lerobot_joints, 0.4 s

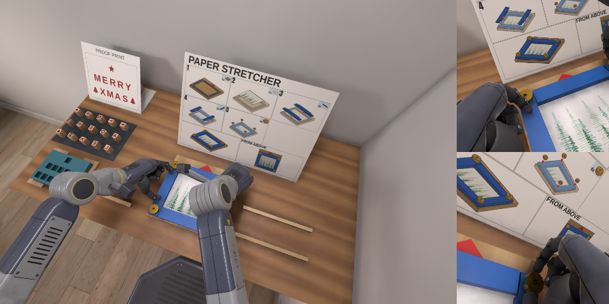R joints -24 11 -6 82 -26 -67 50, 484 -60 835, 0 0 -100, 97 -26 0, 15, tips 17 27 106, 19 69 108, 7 45 70, -10 41 62, -22 41 56. L joints 3 -12 1 100 28 -53 -4, 413 125 846, 0 -43 -90, -100 -1 1, 46, tips 15 -5 123, 15 -89 124, 7 -43 74, -10 -40 66, -21 -39 59. Torso joints 686. Base. Camera 261 -104 1470, 45 12 -88, 33 -94 4
{"right_j1.pos": -24.4, "right_j2.pos": 10.5, "right_j3.pos": -6.0, "right_j4.pos": 82.2, "right_j5.pos": -26.4, "right_j6.pos": -67.2, "right_j7.pos": 50.2, "right_grip.pos": 16, "right_thumb_x.pos": 17.2, "right_thumb_y.pos": 26.6, "right_thumb_z.pos": 105.9, "right_index_x.pos": 18.6, "right_index_y.pos": 68.7, "right_index_z.pos": 108.0, "right_middle_x.pos": 6.6, "right_middle_y.pos": 45.1, "right_middle_z.pos": 69.7, "right_ring_x.pos": -9.8, "right_ring_y.pos": 41.4, "right_ring_z.pos": 61.9, "right_little_x.pos": -21.6, "right_little_y.pos": 40.9, "right_little_z.pos": 55.6, "left_j1.pos": 2.8, "left_j2.pos": -11.7, "left_j3.pos": 1.0, "left_j4.pos": 100.0, "left_j5.pos": 27.7, "left_j6.pos": -53.2, "left_j7.pos": -3.9, "left_grip.pos": 48, "left_thumb_x.pos": 15.2, "left_thumb_y.pos": -5.3, "left_thumb_z.pos": 123.1, "left_index_x.pos": 14.9, "left_index_y.pos": -89.5, "left_index_z.pos": 124.1, "left_middle_x.pos": 6.6, "left_middle_y.pos": -43.4, "left_middle_z.pos": 73.7, "left_ring_x.pos": -10.3, "left_ring_y.pos": -40.3, "left_ring_z.pos": 65.7, "left_little_x.pos": -21.4, "left_little_y.pos": -39.3, "left_little_z.pos": 59.5, "t1.pos": 686.0, "forward.pos": 0.0, "left.pos": 0.0, "turn_left.pos": 0.0}

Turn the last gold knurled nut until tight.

{"right_j1.pos": -24.3, "right_j2.pos": 10.7, "right_j3.pos": -6.0, "right_j4.pos": 82.1, "right_j5.pos": -26.3, "right_j6.pos": -67.3, "right_j7.pos": 50.1, "right_grip.pos": 8, "right_thumb_x.pos": 4.4, "right_thumb_y.pos": 31.6, "right_thumb_z.pos": 106.1, "right_index_x.pos": 30.6, "right_index_y.pos": 61.8, "right_index_z.pos": 108.3, "right_middle_x.pos": 6.6, "right_middle_y.pos": 45.1, "right_middle_z.pos": 69.8, "right_ring_x.pos": -9.9, "right_ring_y.pos": 41.3, "right_ring_z.pos": 61.2, "right_little_x.pos": -21.4, "right_little_y.pos": 40.9, "right_little_z.pos": 55.7, "left_j1.pos": 2.7, "left_j2.pos": -11.8, "left_j3.pos": 0.8, "left_j4.pos": 98.5, "left_j5.pos": 27.7, "left_j6.pos": -52.4, "left_j7.pos": -4.2, "left_grip.pos": 54, "left_thumb_x.pos": 12.0, "left_thumb_y.pos": -1.3, "left_thumb_z.pos": 123.0, "left_index_x.pos": 14.0, "left_index_y.pos": -92.5, "left_index_z.pos": 123.9, "left_middle_x.pos": 6.6, "left_middle_y.pos": -43.4, "left_middle_z.pos": 73.8, "left_ring_x.pos": -10.4, "left_ring_y.pos": -40.4, "left_ring_z.pos": 65.6, "left_little_x.pos": -21.2, "left_little_y.pos": -38.5, "left_little_z.pos": 59.5, "t1.pos": 685.3, "forward.pos": 0.1, "left.pos": 0.0, "turn_left.pos": 0.0}
